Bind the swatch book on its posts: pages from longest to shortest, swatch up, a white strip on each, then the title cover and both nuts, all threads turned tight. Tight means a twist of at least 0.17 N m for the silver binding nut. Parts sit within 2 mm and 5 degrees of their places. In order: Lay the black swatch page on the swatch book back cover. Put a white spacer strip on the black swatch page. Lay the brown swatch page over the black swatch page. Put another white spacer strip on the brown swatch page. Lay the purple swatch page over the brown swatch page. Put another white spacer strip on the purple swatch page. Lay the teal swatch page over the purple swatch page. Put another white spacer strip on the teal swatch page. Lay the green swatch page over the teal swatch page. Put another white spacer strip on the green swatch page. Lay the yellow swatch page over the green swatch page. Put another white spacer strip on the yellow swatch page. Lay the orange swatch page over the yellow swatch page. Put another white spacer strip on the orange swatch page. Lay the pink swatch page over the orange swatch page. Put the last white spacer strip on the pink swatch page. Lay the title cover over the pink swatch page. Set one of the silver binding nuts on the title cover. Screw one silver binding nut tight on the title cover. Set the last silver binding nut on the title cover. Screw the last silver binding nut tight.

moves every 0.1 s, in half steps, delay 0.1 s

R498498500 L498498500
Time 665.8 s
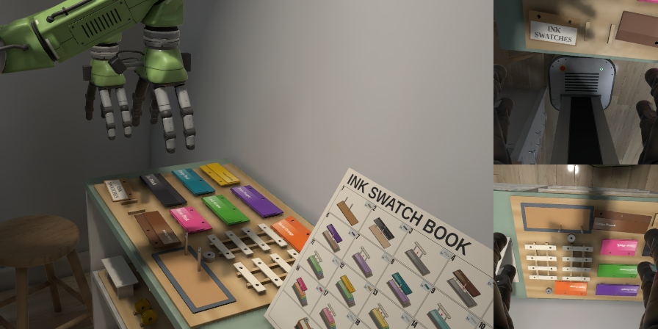C522 R466583488500600500446500584126t518426647i518574647m482574647r482426647e398546464 L426604556500600500554500416126t518574647i518426647m482426647r482574647e352561547

B501496499
B505486496
B510473493
B514461490
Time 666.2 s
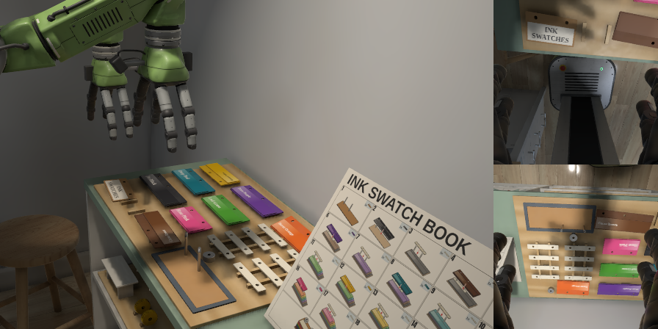C522 R469582485501600499447501585126t518426647i518574647m482574647r482426647e402546460 L429603553501600499553499415126t518574647i518426647m482426647r482574647e357561544

B517452488
B518446486
B519445486
L496500500 B518448487
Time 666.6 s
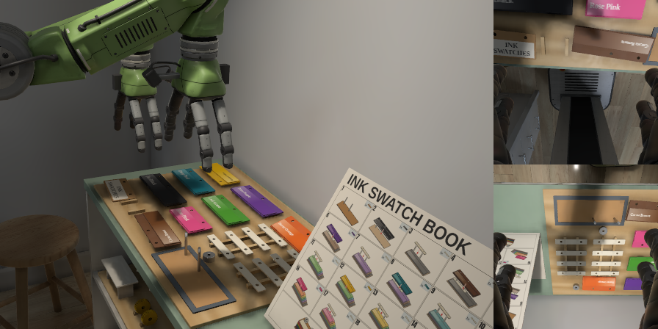C522 R488583464500600500450500587126t518426647i518574647m482574647r482426647e418546444 L451604534500600500550500413126t518574647i518426647m482426647r482574647e377561529

B515457489
B511467491
B507480495
hold
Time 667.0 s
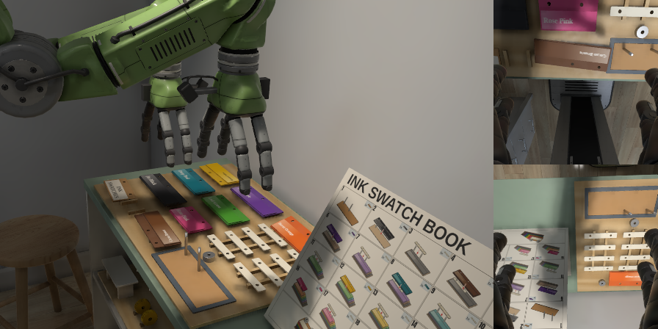C522 R500583451500600500452499588126t518426647i518574647m482574647r482426647e429546433 L464604522500600500548500412126t518574647i518426647m482426647r482574647e389561519

hold
hold
hold
hold
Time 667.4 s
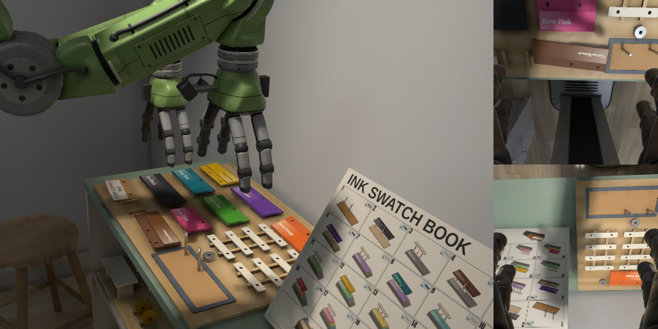C522 R498582452500600500452500588126t518426647i518574647m482574647r482426647e429546433 L463604523500600500548500412126t518574647i518426647m482426647r482574647e389561519

hold
hold
R498500498
hold
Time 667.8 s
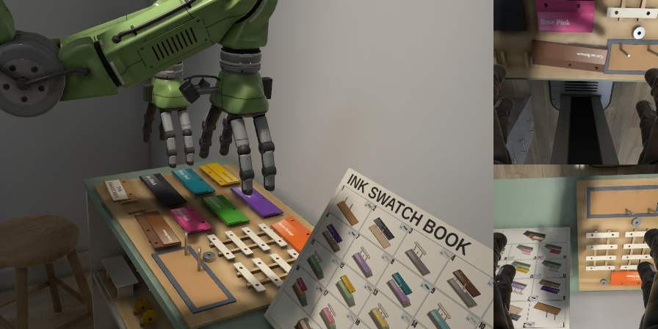C522 R500583451500600500452500588126t518426647i518574647m482574647r482426647e429546433 L464604522500600500548500412126t518574647i518426647m482426647r482574647e390561519

hold
R495500516500514500500t500502500i500499500m500499500r500501500 L493496516500488500500t500498500i500502500m500502500r500498500
R497504530500532500500t500507500i500493500m500493500r500507500e506502502 L491492530500472500500t500493500i500507500m500507500r500493500
R496506550500552500500t500512500i500488500m500488500r500512500e510500506 L486488547500454500500t500488500i500512500m500512500r500488500
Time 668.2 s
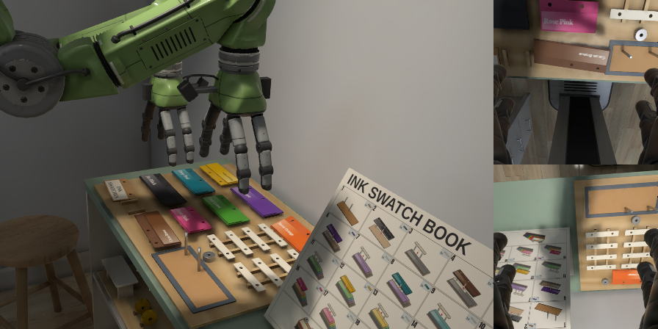C522 R499583455500600500462500592126t518429647i518571647m482571647r482429647e430546433 L463603525500600500556500417126t518571647i518429647m482429647r482571647e389561520

R493508566500566500500t500511500i500489500m500489500r500511500e512502508 L481486565500442500500t500489500i500511500m500511500r500489500
R493510584500574498500t500509499i500490499m500490499r500510499e519504515 L477482583500438500500t500491500i500511500m500511500r500489500
R490512594500574498500t500506500i500489500m500489500r500511500e523506521 L474478595500436500500t500494500i500511500m500511500r500489500
R490512600502574498500t500504500i500489500m500489500r500511500e527504527 L474478599502436500500t500495500i500511500m500511500r500489500e503482514
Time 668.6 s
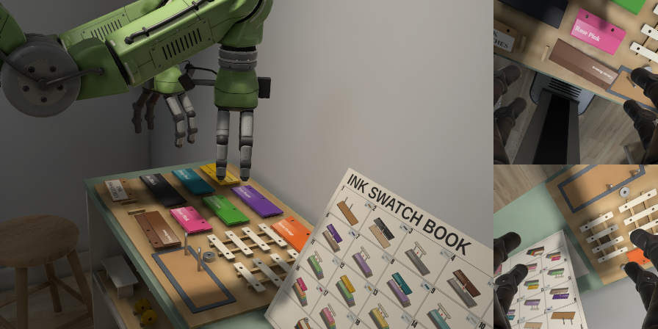C522 R498585471500600499511501599099t518442646i518557647m482557647r482443647e434547436 L459599541500600499585499448099t518558647i518443647m482443647r482557647e389560521

R490512600502574500500t500505500i500488500m500488500r500512500e529504533 L474478599502436502500t500495500i500511500m500511500r500489500e505472516
R492514600502576500500t500507500i500489500m500489500r500511500e532510539 L472476599502436502500t500494500i500511500m500511500r500489500e511474518
R492514596502576498500t500508500i500489500m500489500r500511500e532520543 L472476599502436500500t500492500i500504500m500504500r500496500e513478523
R495510582502576498500t500509500i500488500m500488500r500512500e528522541 L474478599502436500500t500491500i500504500m500504500r500496500e517476527
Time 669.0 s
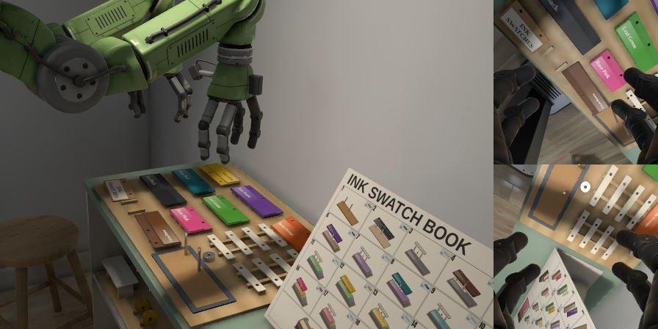C522 R497589491500600499560501580078t518449647i518543647m482543647r482457647e441548444 L454595562500600499600499492079t518551647i518455647m482455647r482545647e390556525

R495506564504572498500t500509500i500488500m500488500r500512500e521514533 L474478593502436500500t500491500e519476531
R494504542504554498500t500509500i500488500m500488500r500512500e511502520 L479480579502436500500t500497500i500512499m500512499r500488499e517478531
R495502524502534500500t500508500i500488500m500488500r500512500 L482484561502440500500t500502500i500502500m500502500r500498500e515484527
R498500508502516500500t500511500i500488500m500488500r500512500 L486488541502456500500t500499500i500499500m500499500r500501500
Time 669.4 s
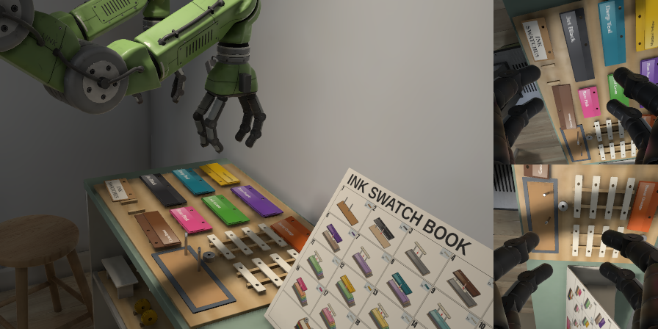C522 R496590502500600499586500550053t518460647i518529647m482529647r482471647e444549450 L450591580501600499593500537066t518545647i518462646m482462646r482538646e394551531

Rt500512500i500494500m500494500r500506500 L491492524502472500500
Rt500512500i500495500m500495500r500505500 L498494510
R498498498t500509500i500499500m500499500r500501500
Rt500506498i500487496m500487496r500513496 L498498498500500500500
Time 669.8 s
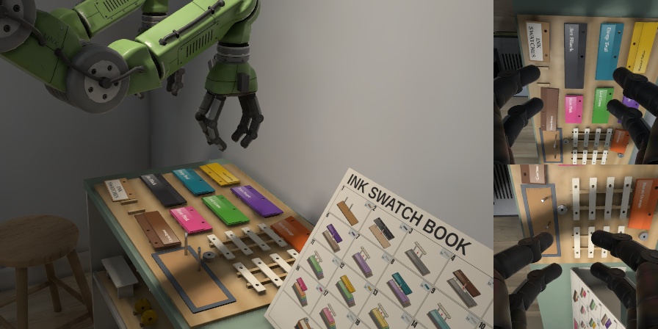C522 R496590502500600500588500548031t518475647i518522647m482522647r482478647e444550450 L449590583501600500588499548069t518543647i518458647m482458647r482542647e395551533

Rt500502500i500499500m500499500r500501500
Rt500504499i500495499m500495499r500505499
Rt500513497i500486495m500486495r500514495
R498498496t500500501i500502500m500502500r500498500 L500498496
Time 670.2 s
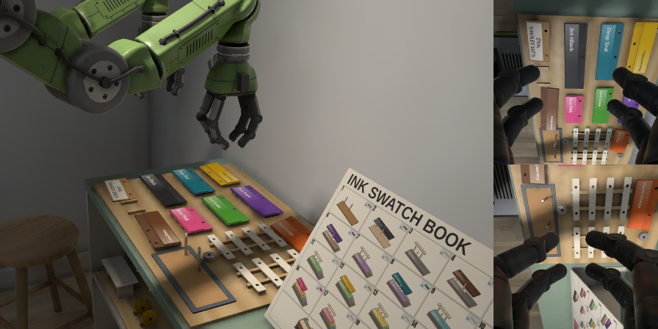C522 R496590502500600500587500549017t518481645i518514645m482514645r482486645e444550450 L449590583501600500587500548069t518543647i518458647m482458647r482542647e394551533

Rt500498502i500507502m500507502r500493502
Rt500494502 L498498496
hold
hold
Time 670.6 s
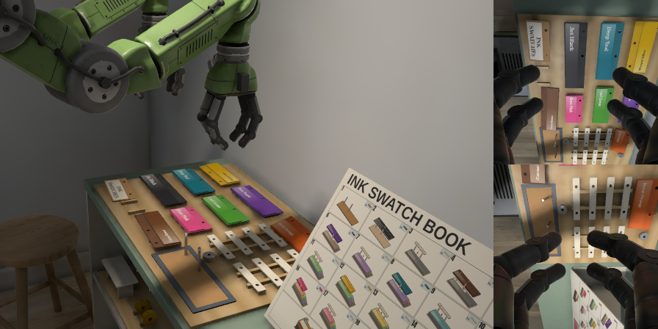C522 R496590502500600500587500549026t518479647i518521647m482521647r482479647e444550450 L449590583501600500588500548069t518543647i518458647m482458647r482542647e394551533

hold
R498502498e500502500 L498500498e504502502
R498510498e500510500 L498508498e502508502
R498520498e500522500 L500520498e504520502
R500530498e502532500 L500532498e502530502
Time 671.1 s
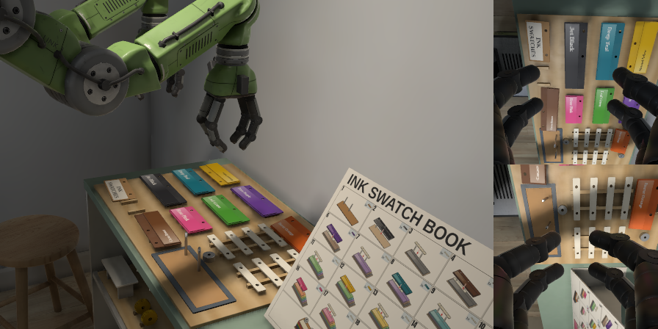C522 R496592502500600500587500549026t518479647i518521647m482521647r482479647e444552450 L449592583501600500587500548069t518543647i518458647m482458647r482542647e394553533

R500542498e500538500 L500540500e502538500
R498546498e500542500 L498544498e500542500
R498544498e500544500 L498544498e500542500
R498540498e500542500 L498542498e502542500
